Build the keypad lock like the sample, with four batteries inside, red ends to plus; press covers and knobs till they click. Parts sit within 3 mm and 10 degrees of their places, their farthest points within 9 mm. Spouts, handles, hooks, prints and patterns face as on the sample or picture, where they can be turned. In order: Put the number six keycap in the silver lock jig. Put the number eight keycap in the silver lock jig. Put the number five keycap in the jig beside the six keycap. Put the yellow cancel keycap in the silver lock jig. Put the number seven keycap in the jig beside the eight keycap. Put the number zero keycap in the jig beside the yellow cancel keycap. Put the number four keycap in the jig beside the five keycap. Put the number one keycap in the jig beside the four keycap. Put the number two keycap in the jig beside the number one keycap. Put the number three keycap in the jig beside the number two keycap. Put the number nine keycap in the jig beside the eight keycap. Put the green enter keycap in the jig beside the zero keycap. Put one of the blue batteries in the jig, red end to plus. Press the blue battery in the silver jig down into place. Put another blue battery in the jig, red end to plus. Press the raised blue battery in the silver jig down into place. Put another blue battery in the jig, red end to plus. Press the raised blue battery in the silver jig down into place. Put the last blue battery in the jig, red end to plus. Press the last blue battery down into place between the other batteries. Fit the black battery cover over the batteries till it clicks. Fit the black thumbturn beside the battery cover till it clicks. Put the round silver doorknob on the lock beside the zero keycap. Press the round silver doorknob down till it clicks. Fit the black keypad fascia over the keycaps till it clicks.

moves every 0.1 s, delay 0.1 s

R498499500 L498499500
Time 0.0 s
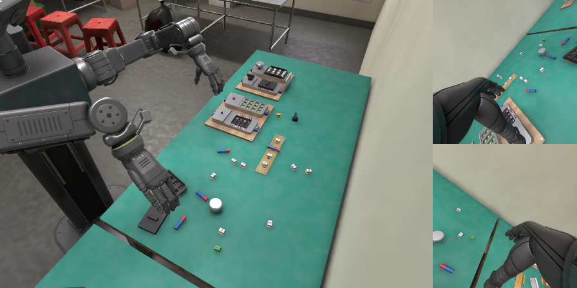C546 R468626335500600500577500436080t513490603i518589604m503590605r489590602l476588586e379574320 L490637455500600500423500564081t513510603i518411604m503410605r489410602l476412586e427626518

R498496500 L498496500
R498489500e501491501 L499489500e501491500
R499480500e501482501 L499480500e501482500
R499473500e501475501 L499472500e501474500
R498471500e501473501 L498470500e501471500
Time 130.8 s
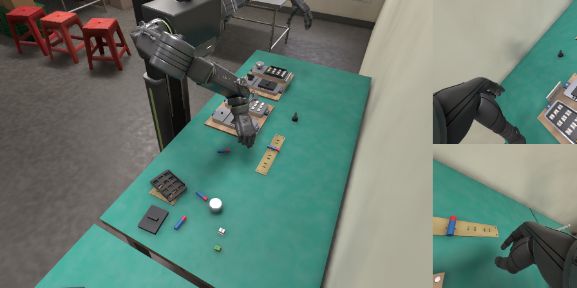C546 R525673414500600500530500405007t512525604i513554605m505536562r491534555l482533550e466582405 L593625568500600500421500561081t513510603i518411604m503410605r489410602l476412586e528614629

R478501431500522500500e469510487
R478501432499522500500e470516487
R477502432499522500500e474516489
R477502432499523500500e480515492
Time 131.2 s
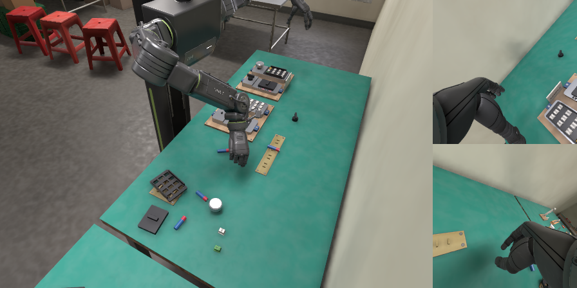C546 R519673393500600500506500400007t512525604i513554605m505536562r491534555l482533550e457586401 L593625568500600500421500561081t513510603i518411604m503410605r489410602l476412586e528614629

R477501431500523500500e483517493
R478501431500523500500e490516495
R478501431500522500500
R478502432499522500500e498520497
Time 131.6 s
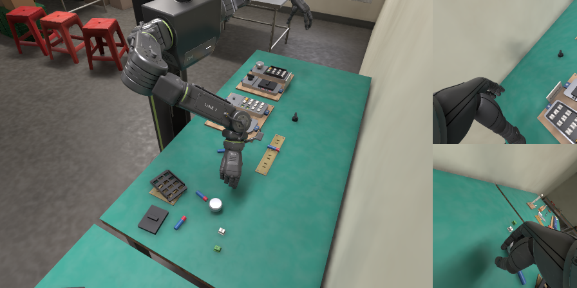C546 R513674374500600500484500401007t512525604i513554605m505536562r491534555l482533550e452589399 L593625568500600500421500561081t513510603i518411604m503410605r489410602l476412586e528614629

R478503433499521500500
R479507437499518500500
R482512445499514500500
R488519462e511528500
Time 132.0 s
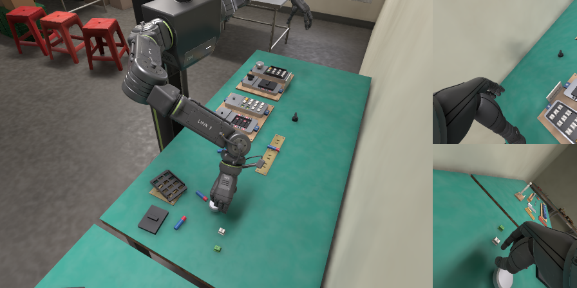C546 R506675352500600501462500408007t512525604i513554605m505536562r491534555l482533550e453595399 L593625568500600500421500561081t513510603i518411604m503410605r489410602l476412586e528614629

R493522479499505500500
R498518492
hold
hold
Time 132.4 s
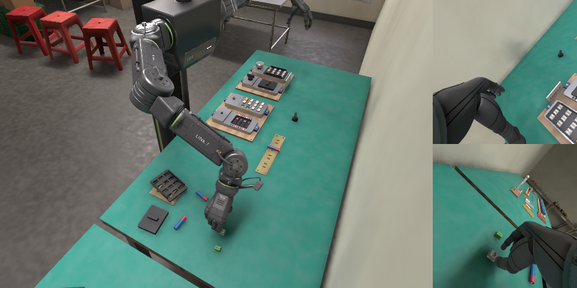C546 R503682342500600500455500411007t512525604i513554605m505536562r491534555l482533550e456604399 L593625568500600500421500561081t513510603i518411604m503410605r489410602l476412586e528615629

R499501501
hold
hold
R499504500t501498501i500502500
R500509500
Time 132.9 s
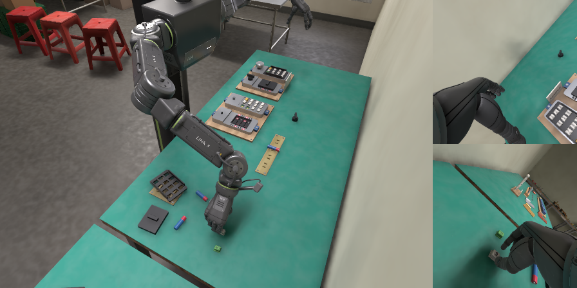C546 R503682342500600500455500411007t512525604i513554605m505536562r491534555l482533550e456604399 L593625568500600500421500561081t513510603i518411604m503410605r489410602l476412586e528615629

R500512500
R500511500
hold
R499503500
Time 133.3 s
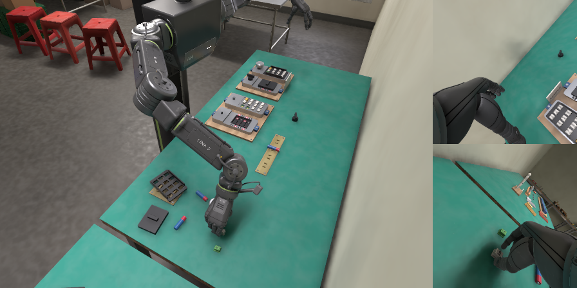C546 R504686342499600500455500411010t513523605i513555605m505536562r491534555l482533550e457606399 L593625568500600500421500561081t513510603i518411604m503410605r489410602l476412586e528615629

hold
hold
hold
R499500500500499499500t500507500i500495500
R499500500500498499500
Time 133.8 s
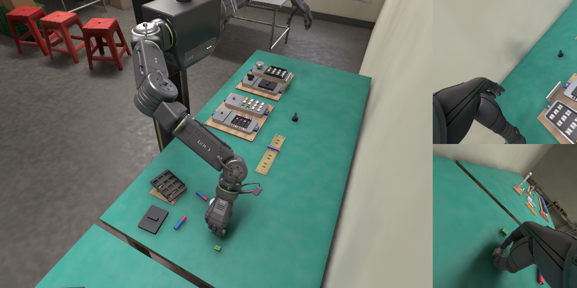C546 R504686342500600500455500411010t513523605i513555605m505536562r491534555l482533550e457607399 L593625568500600500421500561081t513510603i518411604m503410605r489410602l476412586e528615629

Ri500494500
R499497501t500505499i501496499
R499488501500499500500t500509497i501492497m500500498r500500499l500500499
R500477503500498500500t501511496i502491497m500500497r500500497l501500498
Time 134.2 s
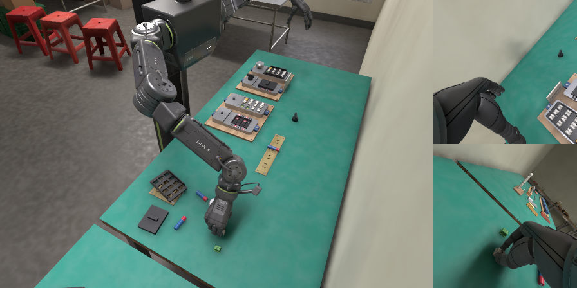C546 R503686342500600500456500410001t513529605i513550605m505536562r491534555l482533550e456606399 L593625568500600500421500561081t513510603i518411604m503410605r489410602l476412586e528615629

R502468515500495500500t501509497
R505465530500490500500t501510497i502490497m500500497r500500497l501500498
R509471548500485500500t501511496i501488496l500500498e477473497
R512481561500481500500i501489496m500500497r500500498l500500498
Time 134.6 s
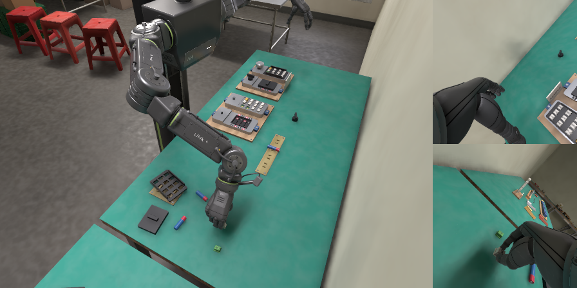C546 R504678346500600500460500408000t513530604i514550605m506537559r492533552l483533547e452601398 L593625567500600500421500561081t513510603i518411604m503410605r489410602l476412586e528615629

R513489569500479501500t501510496i501490496r500500498l500500498
R513494572500478501500
R514496573500477500500t501510497m500500498r500500498l500501498e494492500
R514497574501477500500t502512496m500500498r500501498e500492501 Le501501499
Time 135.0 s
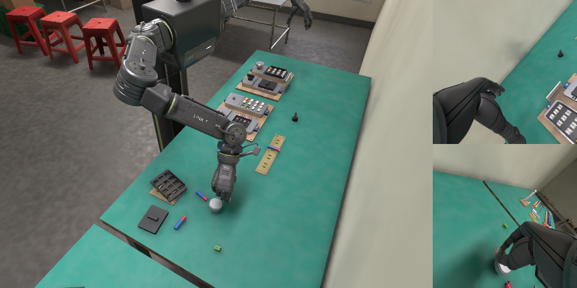C546 R509673368500600498484498401000t513530604i513550605m506537556r492533550l482533545e445594398 L593625568500600500421500561081t513510603i518411604m503410605r489410602l476412586e528614629

R514497574501477500500i502489496m500500498e505493501
R514498575501477500500m500501498r500501499l500501499e512494502
R514498575500477500500t501512496r500501499e518495503
R514498575500477500500e524496504
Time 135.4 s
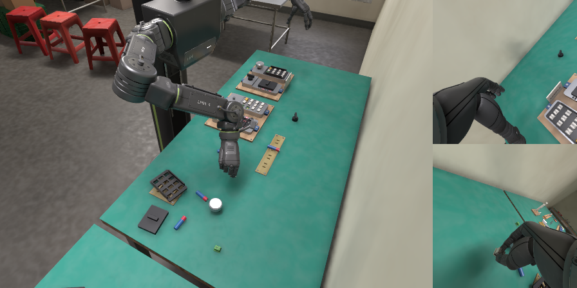C546 R514672391500600498508498400001t513530604i513549605m506537553r492534548l482534543e448592398 L593625568500600500421500561081t513510603i518411604m503410605r489410602l476412586e528615629

R514498574500477500500e528495505
R514498574501477500500e536488509
R514498574501476500500e546480516
R513498574501476500500e551478521
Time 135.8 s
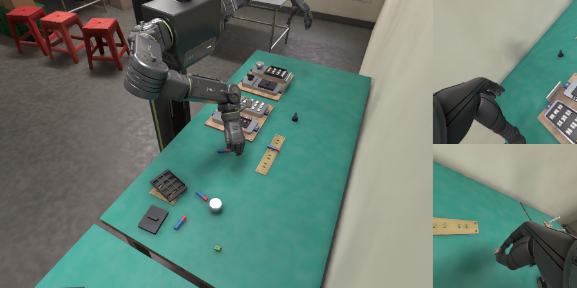C546 R519672414501600498533498405001t513530604i513550605m506538553r492535548l482535543e459589401 L593625568500600500421500561081t513510603i518411604m503410605r489410602l476412586e528615629

R513498574500477500500t502512496r500501499e556477527
R513498574500477500500e557478531
R513497574501477500500e559476541
R513497573501477500500e556479544
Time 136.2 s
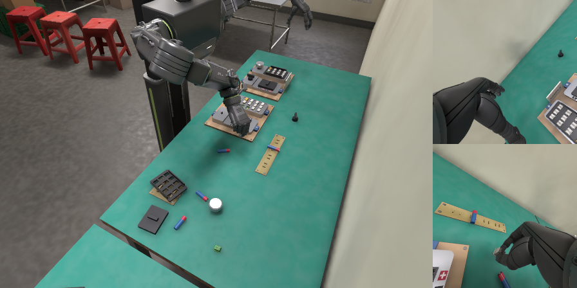C546 R523671434501600498553497415001t513530604i513550605m506538553r492536547l482535543e472584407 L593625568500600500421500561081t513510603i518411604m503410605r489410602l476412586e528615629

R512498572500477500500e552483546
R513498572500477500500e547492545
R513498573500477500500e542498544
R513499572501478500500e538503543
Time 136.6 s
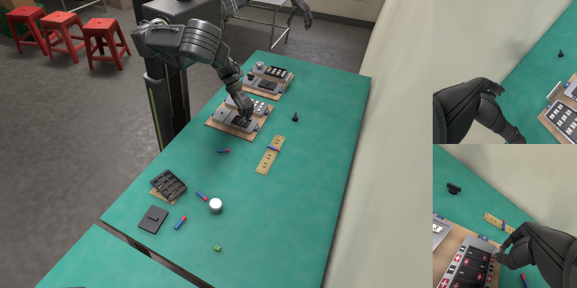C546 R529670460502600498574497433001t513530604i513550605m506538553r492536547l482535543e493578425 L594625568500600500421500561081t513510603i518411604m503410605r489410602l476412586e528615629

R512503569501481500500e535511540
R511508562501485499500e530527530
R507515544501490499500e521540515
R503521524e512545503
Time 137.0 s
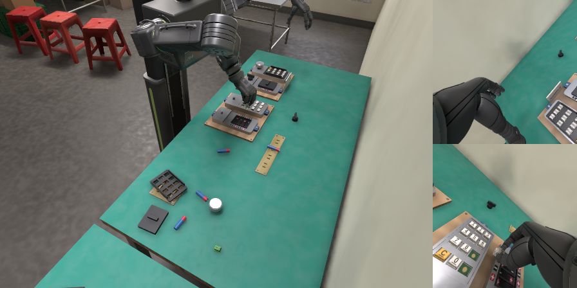C546 R533672482502600498586497449001t513530604i513550605m506538553r492536547l482535543e503584435 L593625568500600500421500561081t513510603i518411604m503410605r489410602l476412586e529615629

R500518509e505532496
R499511502e502519498
Re501507500
hold
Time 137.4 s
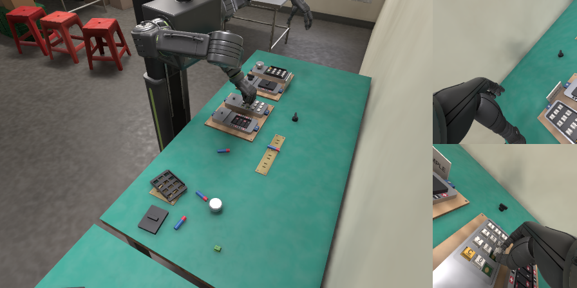C546 R533677485502600499588497452001t513530604i513550605m506538553r492536547l482535543e504592435 L594625567500600500421500561081t513510603i518411604m503410605r489410602l476412586e529615629

hold
hold
hold
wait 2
R498499499
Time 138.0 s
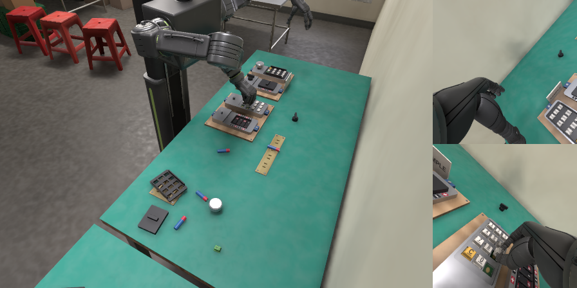C546 R534677485502600499588497452001t513530604i513550605m506538553r492536547l482535543e504592435 L593625568500600500421500561081t513510603i518411604m503410605r489410602l476412586e528615629

hold
hold
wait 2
R499501500499500499500e503498507
R499503501498501498500e506496512
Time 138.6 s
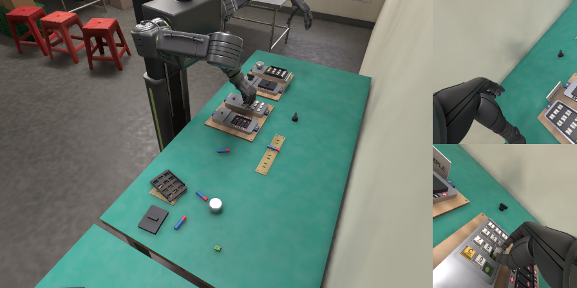C546 R533677485503600499588497452001t513530604i513550605m506538553r492536547l482535543e504592434 L593625568500600500421500561081t513510603i518411604m503410605r489410602l476412586e528615629

R499505501
R498507500498501499500
R498507500
R498507499
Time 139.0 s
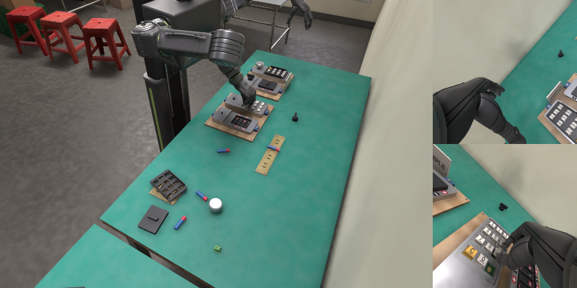C546 R533679485504600497587495451001t513530604i513550605m506538553r492536547l482535543e506592437 L594625568500600500421500561081t513510603i518411604m503410605r489410602l476412586e529615629

hold
hold
R499501500
hold
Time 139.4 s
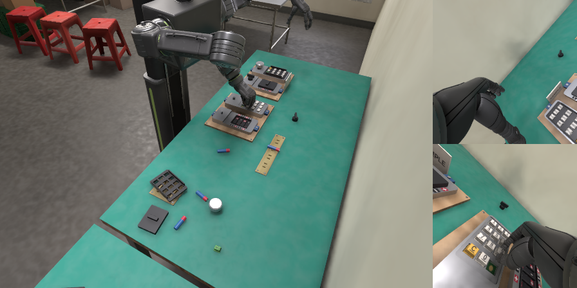C546 R533680485504600496587495451001t513530604i513550605m506538553r492536547l482535543e506593438 L593625568500600500421500561081t513510603i518411604m503410605r489410602l476412586e529615629

hold
hold
R499499500
hold
R499499501
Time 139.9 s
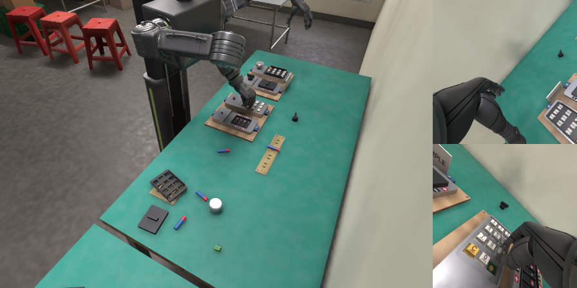C546 R533680485504600496587495451001t513530604i513549605m506538553r492536547l482535543e506593438 L593625568500600500421500561081t513510603i518411604m503410605r489410602l476412586e529615629

hold
hold
hold
Rt501509497i501492497
R498500500t500503499i500497499
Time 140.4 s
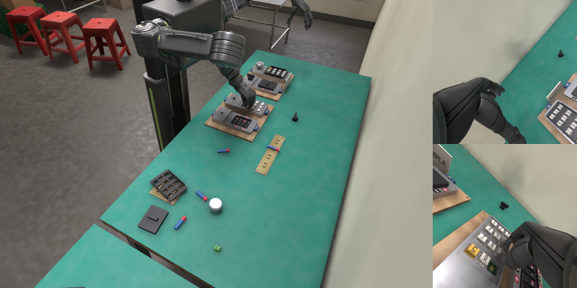C546 R533680486504600496587495451001t513530604i513550605m506538553r492536547l482535543e506593438 L593625568500600500421500561081t513510603i518411604m503410605r489410602l476412586e529615629

Rt500499500i500501500
Rt500499500i500501500
R499499500t500498500i500502500
Rt500498500i500502500
R499498500
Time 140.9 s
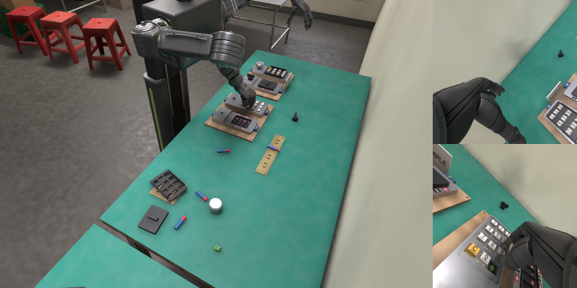C546 R533680486504600496587495451004t513528604i513552605m506538553r492536547l482535543e506593438 L593625568500600500421500561081t513510603i518411604m503410605r489410602l476412586e529615629

R499495500t500498500m500500502r500499502l500499502
R499486499t500498500m500500504r500498505l500498504e498487500
R498477496500501500500m500500504r500499504l500499503e494479495
R494475480500504500500e487469488
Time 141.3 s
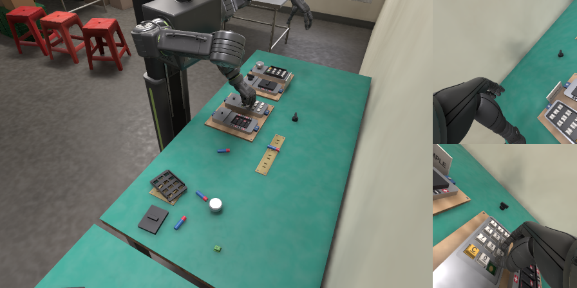C546 R533678486504600496587495451007t513526604i513553605m506538556r492534550l482533546e506590438 L594625568500600500421500561081t513510603i518411604m503410605r489410602l476412586e528615629

R490479460500508500500m500498504r500500502l501500501e480459485
R487487443500513500500e474463477
R485493434501516500500m500499503r500500502l500500501e469473470
R484497430501519501500r500500502l500500501e465484464
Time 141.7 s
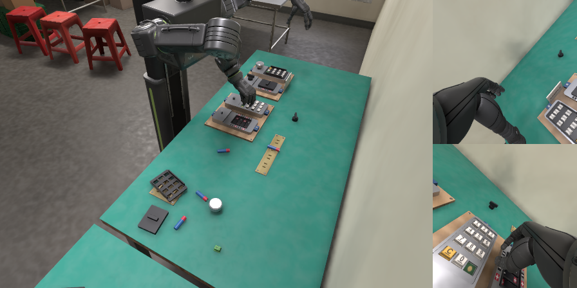C546 R531672473504600496583495444006t513525604i513553605m506536560r492534553l482533547e498579431 L593625568500600500421500561081t513510603i518411604m503410605r489410602l476412586e529615629

R483499428501520501500m499500502l500500501e461490461
R483501428500520501500m499501501r500500502l500500501e459494462
R483501428500520500500m500501501l500500501e455500461
R483501428500521500500l500500501
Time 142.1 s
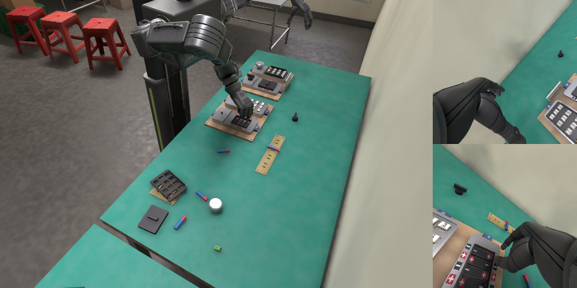C546 R527672454502600497571496429006t513525604i513553605m505536562r492534554l482533548e489577421 L593625568500600500421500561081t513510603i518411604m503410605r489410602l476412586e528615629

R483501427500521500500l501500502
R483502427500521501500
R484501427500520501500l500500501
R483501428500520500500e449513474
